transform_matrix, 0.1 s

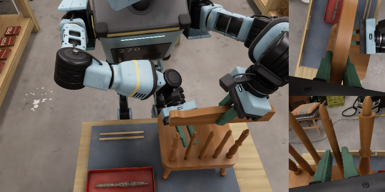R 585 85 279, 92 15 -35, 16 -99 0, 20. L 602 135 443, -3 -34 -94, -100 9 0, 20. Base. Camera 872 -94 921, -60 8 -79, 15 99 -1
right matrix: 0.346 0.161 0.925 0.585 0.060 -0.987 0.149 0.085 0.936 0.004 -0.351 0.279; gripper: 0.020
left matrix: -0.089 -0.996 -0.032 0.602 -0.934 0.095 -0.344 0.135 0.345 0.000 -0.939 0.443; gripper: 0.020
base: 0.000 0.000 0.000

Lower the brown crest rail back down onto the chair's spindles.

right gripper: 0.030
left matrix: -0.090 -0.995 -0.033 0.602 -0.934 0.095 -0.344 0.135 0.346 0.000 -0.938 0.444; gripper: 0.000
